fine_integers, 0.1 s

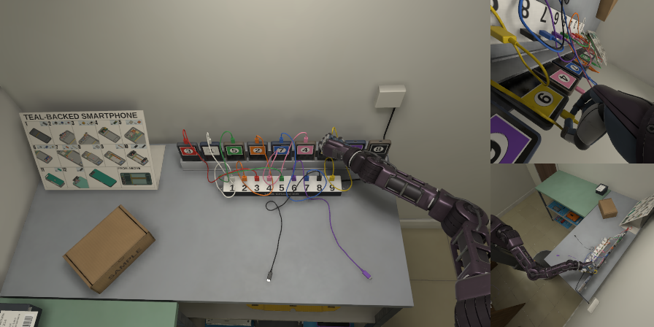R 243 -774 172, -9 -95 -28, 100 -8 -5, 3, tips 17 28 91, 15 49 92, 5 38 52, -8 37 47, -18 35 43. Base. Camera 478 -52 1240, 4 -52 -85, -99 7 -8
24312,-77397,17225,14691,14076,-11567,251,1666,2849,9114,1513,4876,9239,510,3844,5197,-840,3651,4660,-1837,3523,4262,0,0,0

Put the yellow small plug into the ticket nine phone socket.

24422,-77379,17257,14689,14061,-11560,370,1669,2647,9113,1513,5127,9238,512,3844,5142,-855,3673,4566,-1804,3516,4230,22,9,0
